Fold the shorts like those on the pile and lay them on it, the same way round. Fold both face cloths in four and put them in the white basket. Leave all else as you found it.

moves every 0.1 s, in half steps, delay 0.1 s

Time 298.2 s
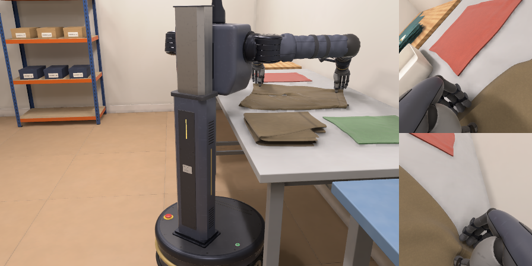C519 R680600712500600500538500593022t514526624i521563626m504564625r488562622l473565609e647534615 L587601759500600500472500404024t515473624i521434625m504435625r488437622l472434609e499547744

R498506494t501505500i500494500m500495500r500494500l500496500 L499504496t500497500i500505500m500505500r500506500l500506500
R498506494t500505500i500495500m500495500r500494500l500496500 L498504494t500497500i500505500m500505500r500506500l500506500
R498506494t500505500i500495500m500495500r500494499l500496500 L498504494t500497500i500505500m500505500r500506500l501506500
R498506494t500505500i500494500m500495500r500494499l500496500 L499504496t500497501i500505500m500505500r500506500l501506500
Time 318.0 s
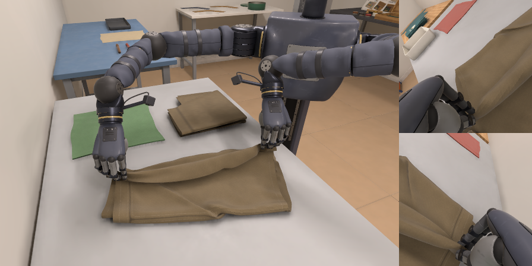C534 R449620377500600500515500401002t515536625i519553626m504553626r487547622l472549609e458564478 L549616405500600500494500600000t516462625i522449626m505451626r488453621l472451609e614546391

R500522516 L500534532498498500500e480558498
R500522516500498500500 L499538534e480560500
R500522516 L499538534e484564500
R500522514500498500500 L500536532e482566504
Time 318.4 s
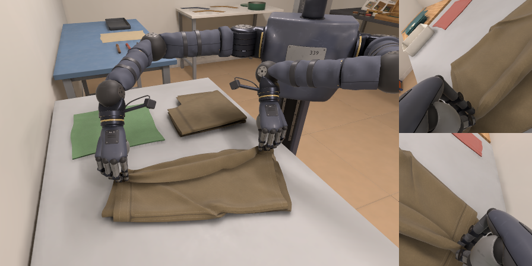C534 R449625380500600500516500401002t515536625i519553626m504553626r487547622l472549609e458566481 L549624412500600500494500600000t516462625i522449626m505451626r488453621l472451609e609559391

R500516510 L500526522e488544504
L500512510e496518502
hold
hold
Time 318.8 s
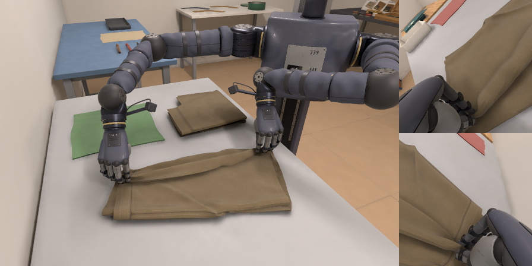C534 R449627382500600500517500401002t515536625i519553626m504553626r487547622l472549609e457566482 L548628416500600499494501600000t516462625i522449626m505451626r488453621l472451609e608565392

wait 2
Li497520491m500509495r500499500
Rt502523490i501490496m500497497r499507501l498506502 Lt502478490i498509496m499500498r499492501l498494501
Rt500499498i502507500m500511499r499519501l498517502 Lt500502498i499490501m498488500r499481502l497481502
Rt500483500i501518500m500523501r498526500l500524501 Lt499521499i499476500m498476501r499471502l500474500
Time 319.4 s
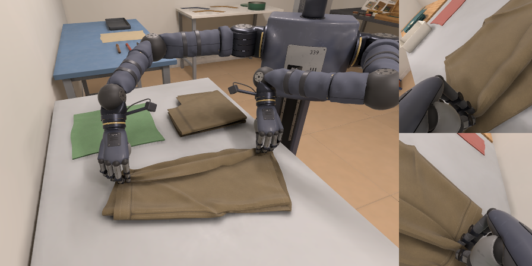C534 R449627382500600500517500401004t516537624i521556627m503557626r486554623l470556611e458566482 L548628416500600500494500600000t516461624i521445627m505447625r487445623l470444611e608565392

Rt499479500i500520498m501519499r501519500l502522499 Lt499526500i500476499m499474500r500481499l502477499
Rt500482500i499518498m501513499r502508499 Lt499521500m500483499r501491498
Rt500493500i500508499m500504499r502505499 Lt500507500r501495498l501494499
Rt500499500i500501500m500501500l501502499 Li500499500
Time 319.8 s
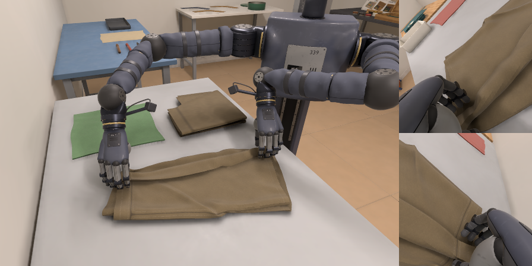C534 R449627382500600500517500401045t515517624i521577625m504576625r488573622l472577610e458566482 L548628416500600500494500600048t515485624i521422626m504423625r487425622l472421610e608565392

hold
Rm500499500
hold
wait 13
R500484500 L500484500e506506496
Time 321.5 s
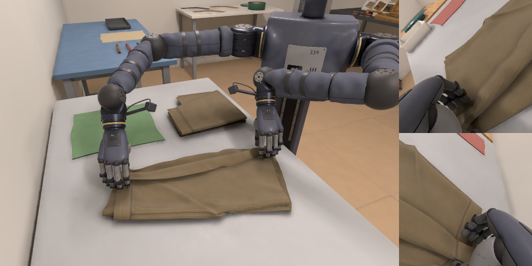C534 R449627382500600500517500401043t515517624i521576625m504576625r488576621l473578609e458566482 L548628416500600500494500600047t515485625i521422626m504422625r487422621l472420609e608565392

R500466500 L500466500
R502458500 L502458500
R502460500 L502456500
R502460498 L500456496500502500500
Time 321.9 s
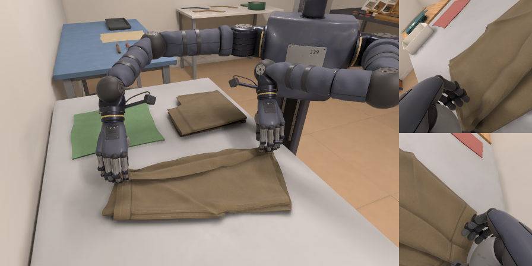C534 R449620382500600500517500401043t515517624i521576625m504576625r488576621l473578609e457564482 L549620416500600500494500600047t515485625i521422626m504422625r487422621l472420609e609563391

R504462496 L500456492500504500500e508460498
R506462496 L500454490500506500500e514438498
R508462496 L502454492500508500500e514434502
R508460496 L502454492500506500500e514450502
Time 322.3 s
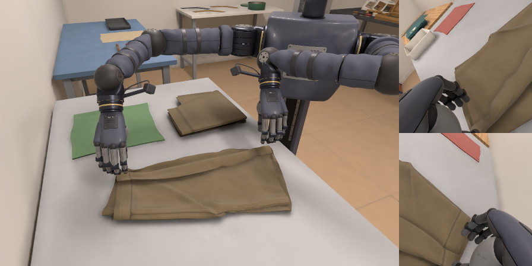C534 R450611381500600500517500401043t515517624i521576625m504576625r488576621l473578609e457562482 L549610414500600500498500600047t515485625i521422626m504422625r487422621l472420609e611552391

R506462496 L500456492500506500500e516452502
R504478498 L500472494e508470504
R502492498 Le504486502
hold
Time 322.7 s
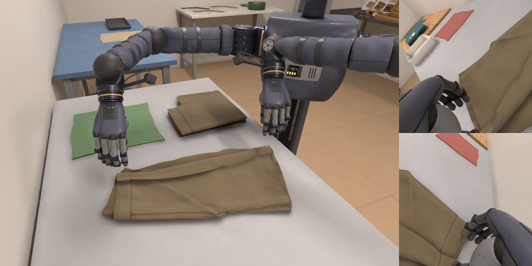C534 R451606380500600500517500401043t515517624i521576625m504576625r488576621l473578609e458560482 L549604413500600500501500600047t515485625i521422626m504422625r487422621l472420609e613545391

hold
R538508501504498500500 L512492474500504500500e526488492
R574516499506494500500 L525484448500508500500e558464487
R592518497508494502500 L531480436500510500500e570464485
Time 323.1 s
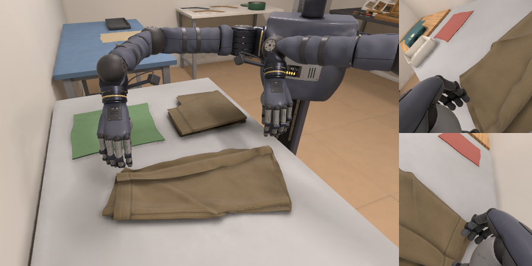C534 R458608380500600502519502402043t515517624i521576625m504576625r488576621l473578609e458560481 L551602407500600500504500600047t515485625i521422626m504422625r487422621l472420609e619541390

R592518497508494502500 L531480436500512500500
R588518499508494502500 L529478438500512500500
R584522501508494502500 L527478438500510500500
R574526503508494500500e506494476 L529480438500510500500
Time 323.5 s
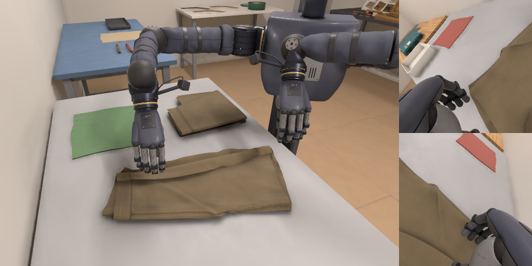C534 R477612380498600508523508403043t515517624i521576625m504576625r488576621l473578609e458560478 L557598394500600500512500599047t515485625i521422626m504422625r487422621l472420609e634539387

R564528505508494500500 L529480438500510500500
R558528507506496502500 L529480438500510500500
R558530507508496502500 L529480438500510500500
R556532507508494502500 L529480438500510500500
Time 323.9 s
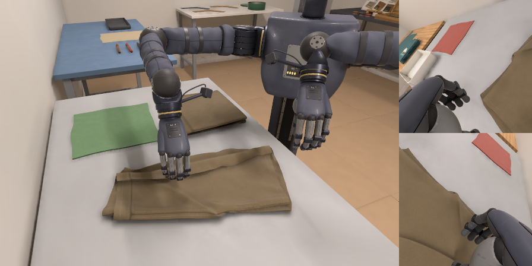C534 R491619382496599514526514404043t515517624i521576625m504576625r488576621l473578609e460559473 L563594380500600500520499598047t515485625i521422626m504422625r487422621l472420609e647540386

R552530507506494502500 L529480438498510500500
R532528510504498500500 L529480438498510500500
R510524514 L527482444500510502500
R496524514 L515490466
